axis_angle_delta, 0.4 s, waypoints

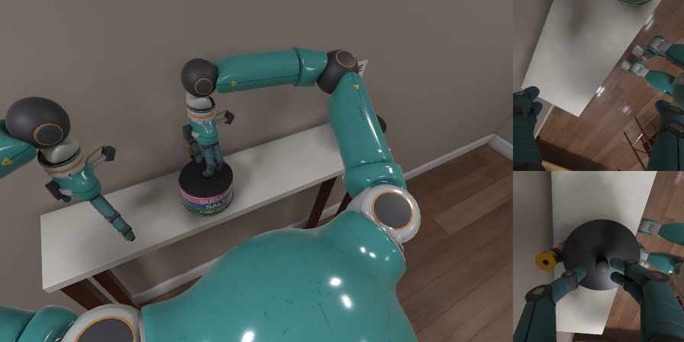R 440 -22 124, -3 6 -100, -98 -21 1, 34, tips 0 -26 145, 12 24 146, -12 25 146. L 374 227 150, -1 1 -100, -87 -50 0, 126, tips 0 88 137, 12 -87 138, -12 -87 138. Base. Camera -36 116 651, 56 -35 -75, -47 -88 6

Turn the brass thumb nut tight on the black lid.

right position: 5.8 0.3 1.0; rotation: 0.00 -0.17 0.99 29.4; gripper: 3.6; thumb: 0.0 -0.1 0.0; index: 0.0 0.2 0.0; middle: 0.0 0.2 0.0
left position: 0.0 0.0 -0.1; thumb: 0.0 0.0 0.0; index: 0.0 0.0 0.0; middle: 0.0 0.0 0.0
base: 0.0 0.0 0.0
